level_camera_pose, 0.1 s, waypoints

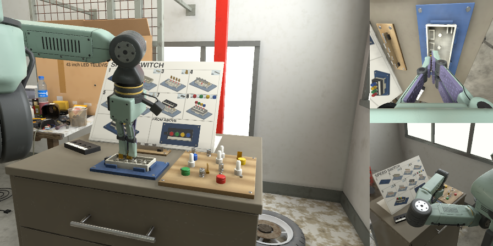R -137 207 628, -8 97 24, -28 21 -94, 1. Base. Camera 246, 0 22 98, 100 -1 0
R466552407492597524472521406001 B500500500

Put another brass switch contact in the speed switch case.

R466553407493597523472520406000 B501500500
